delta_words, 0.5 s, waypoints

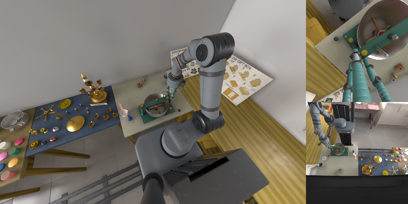R 144 658 480, 0 100 0, -86 0 -52, 41. Base. Head -22 58. Camera 822, 0 85 53, 100 0 0

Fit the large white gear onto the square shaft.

R right 3 up 19 away 15 ccw 13 open 44 B500500500 E501499
